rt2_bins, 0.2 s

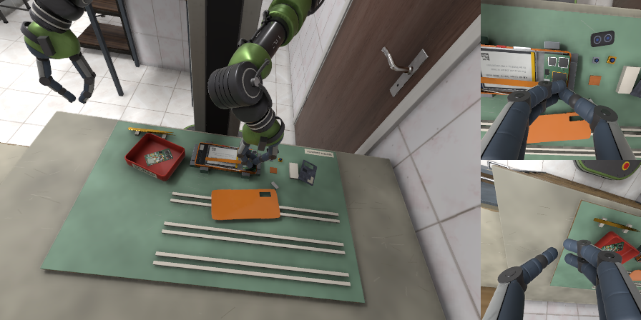R 384 -301 980, 25 8 -97, -32 95 0, 8, tips 0 -13 145, 12 12 147, -12 12 147. L 452 138 900, -3 1 -100, 4 100 1, 0, tips 0 5 144, 12 -2 144, -12 -10 148. Base. Camera 797 59 1388, -57 7 -82, -6 99 13

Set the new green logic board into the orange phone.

0 128 128 128 128 128 128 239 128 128 128 128 128 128 128 128 128 127 128 126 128 128 128 255 128 128 128 128 128 128 128 128 128 128 128 128
